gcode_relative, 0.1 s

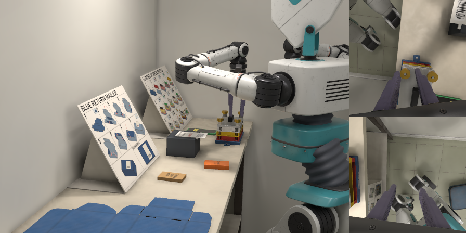R 290 -170 148, 0 0 -100, -82 -58 0, 54. L 383 44 134, 0 0 -100, 57 82 0, 35. Base. Camera -1026 1425 561, 78 -59 -22, -60 -80 1

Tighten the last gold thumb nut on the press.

T2 G91 G1 X-2.0 Y21.2 Z11.0 A0.0 B0.0 C0.0 S69.7
